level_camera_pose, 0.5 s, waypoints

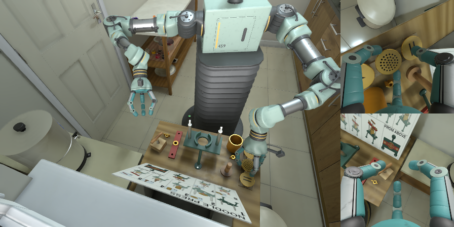R -164 552 462, 3 64 -77, -95 25 18, 53, tips 0 -35 147, 30 17 147, -30 17 147. L 284 737 276, -9 88 -46, -16 -47 -87, 67, tips 0 40 147, 36 -22 147, -36 -22 147. Base. Camera 774, -7 77 63, 100 8 0
R459638365503564423405525518053t500500500i500500500m500500500 L571684319491588454484453413067t500500500i500500500m500500500 B500500500

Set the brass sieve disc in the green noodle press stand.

L570658319492589455482454413052t500500501i495501499m505502499
